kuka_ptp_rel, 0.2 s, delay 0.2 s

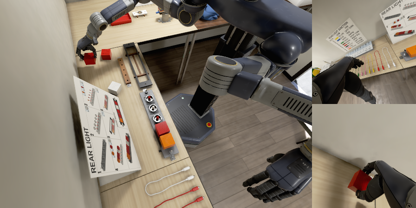R joints 73 88 -101 73 68 -48 40, 554 -524 92, 0 0 -100, 88 -48 0, 52, tips 16 13 124, 24 80 125, 6 80 125, -10 40 61, -21 40 55. L joints -5 110 74 102 -75 -106 -93, 401 436 299, 0 0 -100, -100 0 0, 96, tips 15 12 123, 21 -106 124, 4 -106 125, -13 -107 122, -28 -104 102. Torso joints 542. Base. Camera 693 272 792, -33 -36 -87, -79 61 4

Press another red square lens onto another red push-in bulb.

R: PTP_REL {A1 -0.65, A2 1.86, A3 -0.14, A4 8.05, A5 -2.89, A6 -2.64, A7 7.48}
R: GRIP(37.2)
R: SET_ring({ring_x 0.1, ring_y 0.2, ring_z -1.5})
R: SET_little({little_x -0.1, little_y 0.3, little_z -1.4})
